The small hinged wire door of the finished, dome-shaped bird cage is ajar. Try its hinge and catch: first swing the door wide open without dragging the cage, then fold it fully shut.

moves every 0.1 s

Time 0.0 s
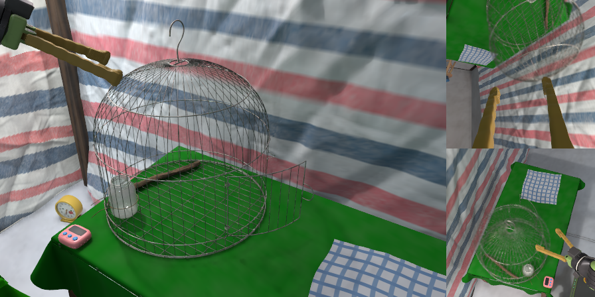C530 R453556415578551536459498591096e371415322

R499499499500500500460
R503498499500501501460
R508497498501502504460
R519497498502505508500
R532497496502508512460
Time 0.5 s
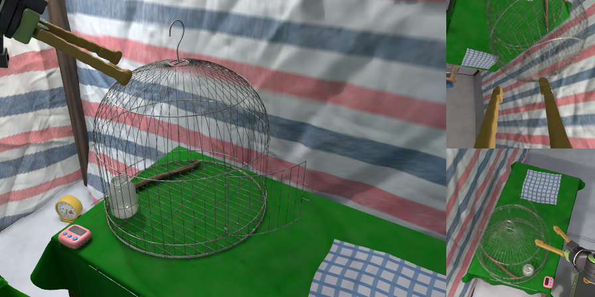C530 R459556414575557533464493593080e371415319

R542500496503510515460
R545502495503511516461
R547505495503511516500
R549508495503511516500
R550511494503511516500
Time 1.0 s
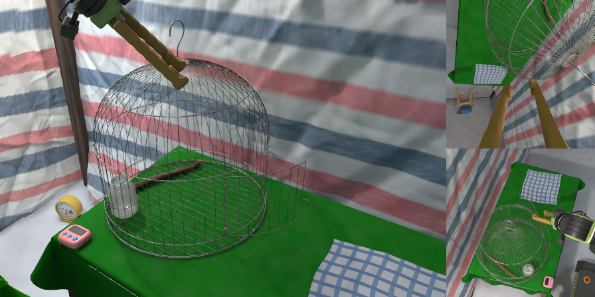C530 R485559412560576523487481597036e377415320

R551513494503511516500
R552515494503511516500
R551517494502510516500
R550520494502510516500
R549522494503511516500
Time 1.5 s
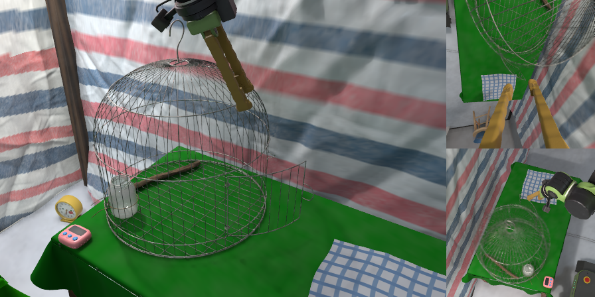C530 R510568410540590518510476597036e398421331

R548523495503511515500
R546524496502511515500
R543526496502511516500
R540527497503511516500
R537528497503511516500
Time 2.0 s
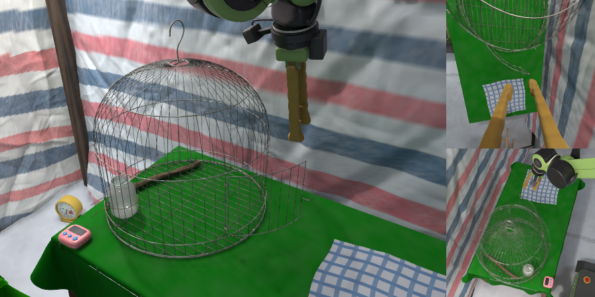C530 R536583408513598518538479590036e426436339

R533529498503510516500
R529531499503510516500
R525531500503510516500
R519531502503511516500
R514532502503511516500
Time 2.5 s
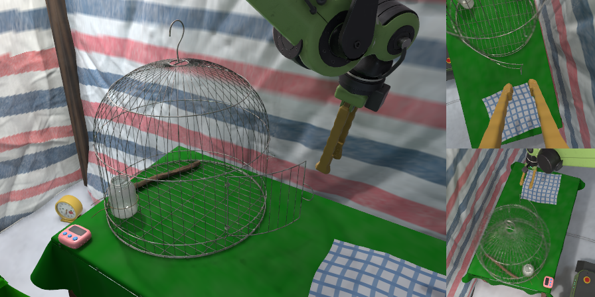C530 R549600409487597523560489579036e450457344

R508531503503510515500
R504527504503508514500
R500520503502506510500
R498513502501505506500
R498505501501503503500
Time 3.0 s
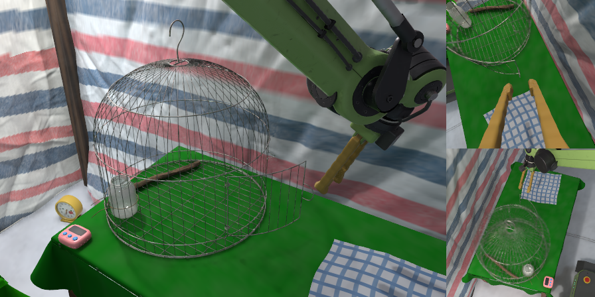C530 R551612410473592528570499571036e462474345

hold
R500499500
hold
hold
hold
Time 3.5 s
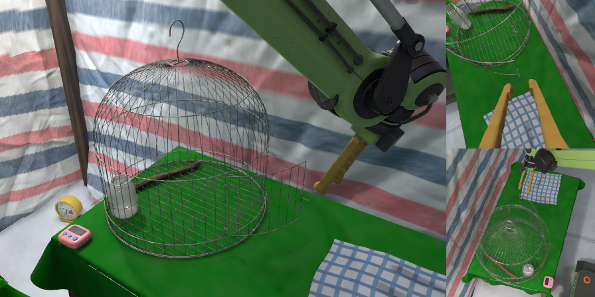C530 R551612411472592529571499571036e463474345

hold
R499498498
hold
R500498499
hold
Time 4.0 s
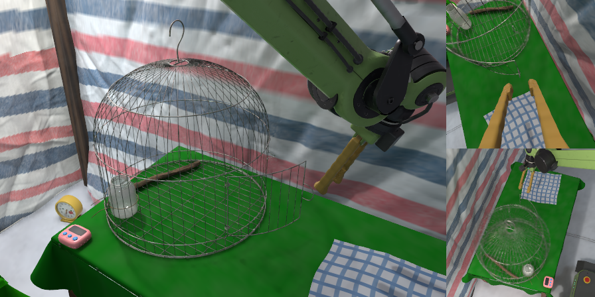C530 R551612411472592529571499571036e463474345

hold
R497504502
R494510505
R491517508500499501500
R489520510
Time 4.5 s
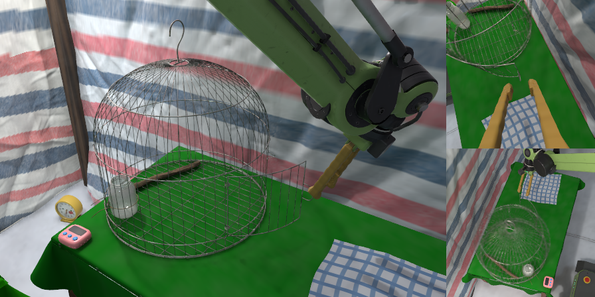C530 R548616413471591529570500571036e463476347

R490522510
R492519507
R495513504
R496508502
R498503501
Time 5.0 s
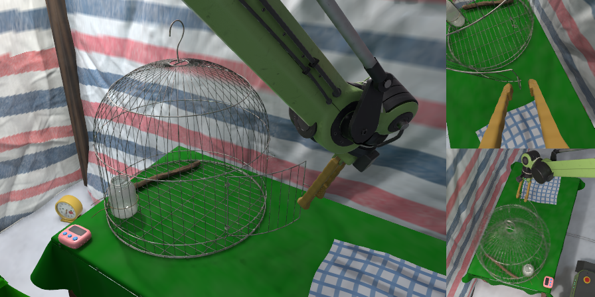C530 R545626416471591529570500571036e465481350

hold
R500498500500500500464
hold
hold
hold
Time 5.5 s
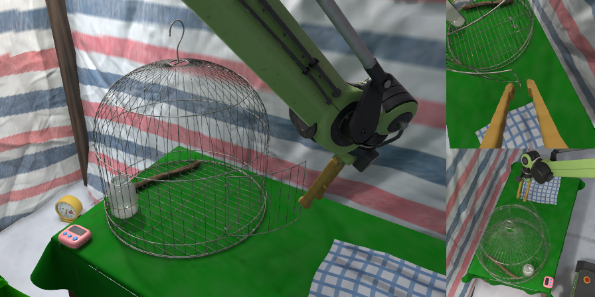C530 R545626417471591528570500571028e465481350

hold
hold
hold
hold
hold
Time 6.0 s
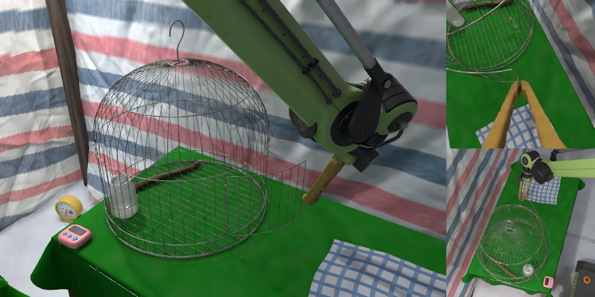C530 R545626417471591528570500571000e465481350

hold
hold
hold
R500499495500502500500
R501499490500506500500
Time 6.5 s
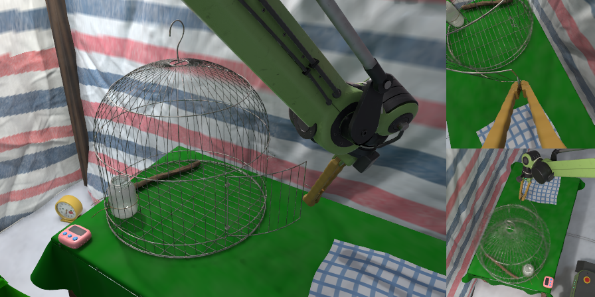C530 R545626416471591529571500571000e465481350

R503499482500511500500
R503499475500515500500
R502499472500518500500
R501499472500518500500
R499499471500518500500
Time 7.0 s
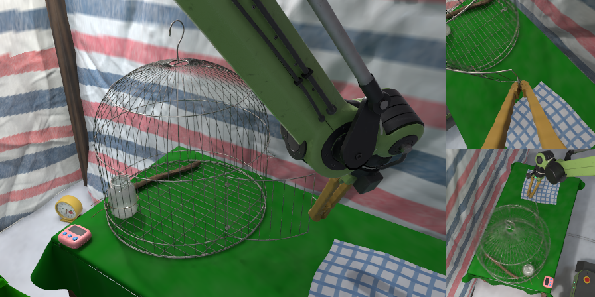C530 R546626404480591536587500548000e464475342

R497499471500518500500
R495499471500518500500
R493499472499518500500
R491499473499518500500
R489499474500518500500
